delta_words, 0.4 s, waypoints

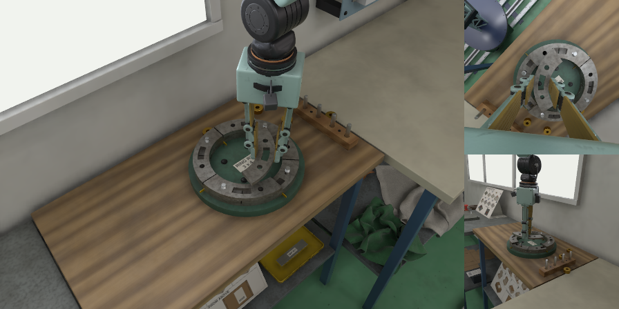R 46 663 607, -3 100 -1, -98 -2 21, 41. Base. Camera 1585, -4 74 67, 100 5 0

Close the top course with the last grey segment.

R right 58 down 5 away 16 ccw 6 tipright 1 close 9 B500500500
